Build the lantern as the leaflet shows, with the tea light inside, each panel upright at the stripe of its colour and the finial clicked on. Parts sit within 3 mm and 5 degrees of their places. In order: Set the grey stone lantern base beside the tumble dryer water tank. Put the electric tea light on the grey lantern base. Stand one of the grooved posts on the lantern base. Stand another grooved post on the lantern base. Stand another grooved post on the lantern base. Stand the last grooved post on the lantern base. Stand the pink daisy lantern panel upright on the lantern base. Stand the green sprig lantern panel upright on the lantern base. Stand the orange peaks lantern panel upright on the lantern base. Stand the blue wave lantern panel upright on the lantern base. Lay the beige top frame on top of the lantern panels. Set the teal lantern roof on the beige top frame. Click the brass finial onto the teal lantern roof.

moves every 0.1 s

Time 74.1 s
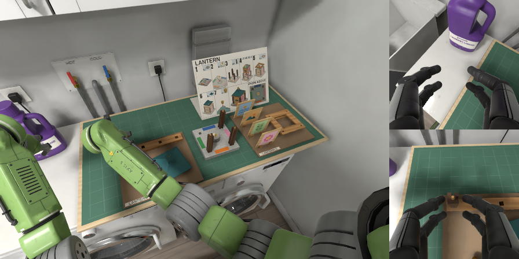C549 R426650363480582554594499535032t518475646i518524647m482525647r482476647e500613284 L367628332454582533558500581049t518533646i518467646m482467647r482533646e435615256

Rr500499500
Rt500502501i500497500m500496500r500503500
Rt500508501i500491500m500491500r500509500
Rt500512500i500488500m500487500r500512500
Rt500504498i500495498m500494498r500505498
Rt500512495i500483493m500483493r500516493
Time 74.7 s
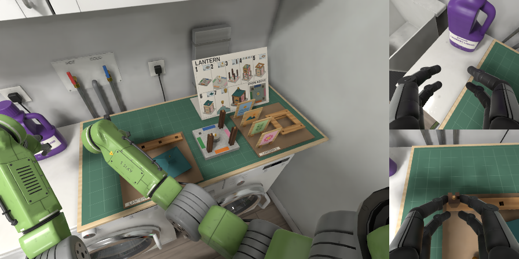C549 R426650363480582554594499535017t518483647i518516647m482514647r482486647e500613284 L367628332454582533558500581049t518533646i518467646m482467647r482533646e435615256

Rt500518492i500473487m500476488r500524488
Rt500524489i500468483m500471484r500529484
Rt500524488i500467482r500523487
hold
hold
R501493499t500523489
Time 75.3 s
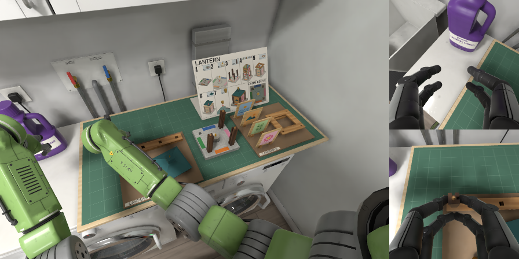C549 R426650363480582554594499535013t518485646i518514646m482505642r482495642e500613284 L367628332454582533558500581049t518533646i518467646m482467647r482533646e435615256

R502486499
R503477500500501500500
R506472501500503500500
R512471503500508500500
R520475506500513500500
